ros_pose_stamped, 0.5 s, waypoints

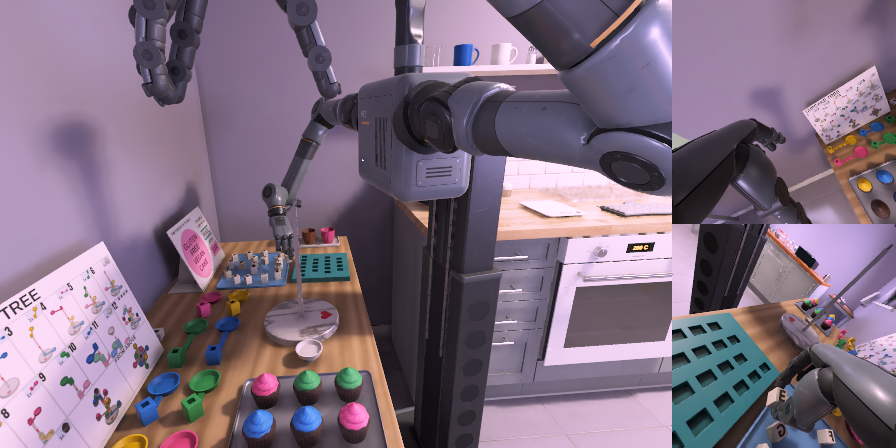R 316 -365 77, 1 0 -100, -7 100 0, 6, tips 17 30 123, 25 61 125, 6 45 63, -13 42 57. L 391 463 571, 0 0 -100, -100 0 0, 96, tips 17 13 122, 29 -106 123, 6 -107 125, -18 -107 121. Base. Camera 395 752 549, -21 -93 -31, -97 23 -3
right_pose: {position: {x: 0.3162, y: -0.3654, z: 0.0769}, orientation: {x: -0.034, y: 0.999, z: -0.001, w: 0.003}}
right_gripper: {position: 0.0059}
right_thumb: {thumb_x: 0.0166, thumb_y: 0.0303, thumb_z: 0.1233}
right_index: {index_x: 0.0247, index_y: 0.0606, index_z: 0.1246}
right_middle: {middle_x: 0.0056, middle_y: 0.0449, middle_z: 0.0633}
right_ring: {ring_x: -0.0134, ring_y: 0.0417, ring_z: 0.0569}
left_pose: {position: {x: 0.3910, y: 0.4633, z: 0.5711}, orientation: {x: -0.707, y: 0.707, z: 0.000, w: 0.000}}
left_gripper: {position: 0.0960}
left_thumb: {thumb_x: 0.0169, thumb_y: 0.0127, thumb_z: 0.1219}
left_index: {index_x: 0.0291, index_y: -0.1060, index_z: 0.1235}
left_middle: {middle_x: 0.0056, middle_y: -0.1069, middle_z: 0.1246}
left_ring: {ring_x: -0.0180, ring_y: -0.1070, ring_z: 0.1210}
base: {forward: 0.0000, left: 0.0000, turn_left: 0.000}

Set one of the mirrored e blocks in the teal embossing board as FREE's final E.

right_pose: {position: {x: 0.2552, y: -0.3367, z: 0.0769}, orientation: {x: -0.357, y: 0.934, z: 0.002, w: -0.002}}
right_gripper: {position: 0.0000}
right_thumb: {thumb_x: 0.0198, thumb_y: 0.0415, thumb_z: 0.1203}
right_index: {index_x: 0.0237, index_y: 0.0485, index_z: 0.1205}
right_middle: {middle_x: 0.0056, middle_y: 0.0452, middle_z: 0.0633}
right_ring: {ring_x: -0.0133, ring_y: 0.0411, ring_z: 0.0575}
left_pose: {position: {x: 0.3911, y: 0.4637, z: 0.5709}, orientation: {x: -0.707, y: 0.707, z: 0.000, w: 0.000}}
